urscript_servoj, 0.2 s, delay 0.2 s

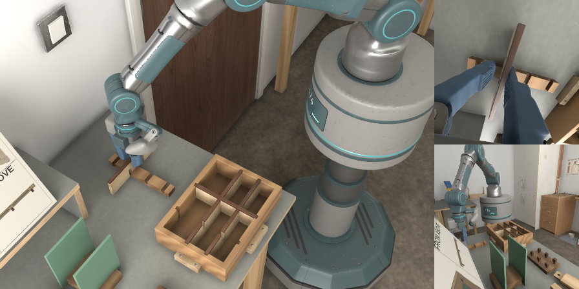R joints -7 61 77 0 42 -40, 684 85 46, 0 0 -100, -74 68 0, 22. Torso joints 279. Base. Camera 622 953 1151, -11 -62 -78, -98 18 0
servoj([-0.1280, 1.0651, 1.3370, 0.0047, 0.7364, -0.7024])
rq_move(193)
set_torso([0.279])
set_base([0.000, 0.000, 0.0000])

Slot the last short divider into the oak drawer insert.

servoj([-0.1274, 1.0663, 1.3335, 0.0044, 0.7390, -0.7029])
rq_move(255)
set_base([0.000, 0.000, -0.0001])
